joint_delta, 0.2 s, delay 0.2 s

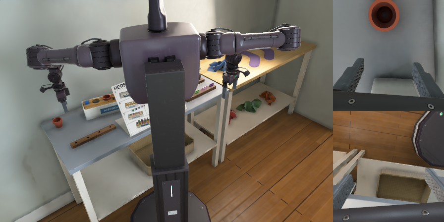R joints 69 101 -91 128 -70 -10 71, 278 -401 197, 0 0 -100, -70 72 0, 110. L joints 76 72 -106 69 -61 6 13, 424 550 117, -1 0 -100, 97 24 -1, 74. Torso joints 869. Base. Camera -906 75 985, 80 -8 -59, -13 -99 -4

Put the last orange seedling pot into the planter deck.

R500499500499500500500500 L455500491415545547452500 B500500500
